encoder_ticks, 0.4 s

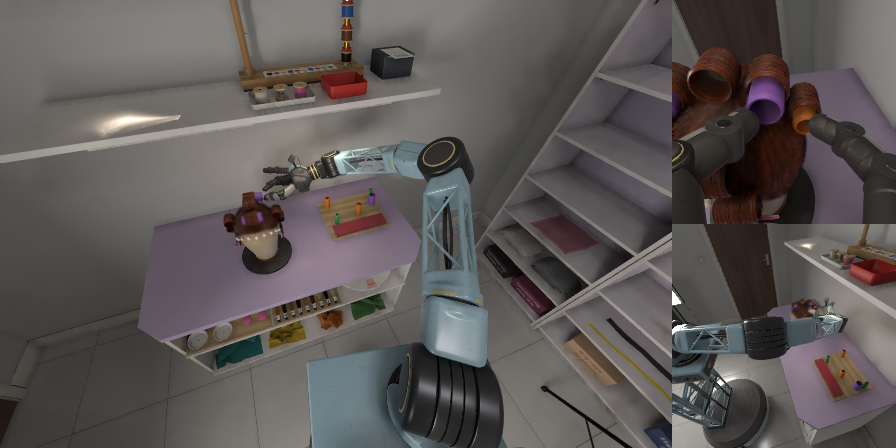R joints 25 73 56 78 27 56 -14, 808 335 283, -17 95 -25, 98 13 -16, 41, tips 0 -33 176, 30 124 157, 0 31 178, -30 124 158. Torso joints 548. Base. Camera 18 191 938, 66 -10 -74, -15 -99 0
2334,2881,2686,2935,2353,2686,1887,41,0,-33,176,30,124,157,0,31,178,-30,124,158,548,0,0,2048

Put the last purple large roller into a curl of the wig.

2325,2881,2689,2939,2357,2671,1887,41,0,-33,176,30,124,157,0,31,178,-30,125,157,548,0,0,2048
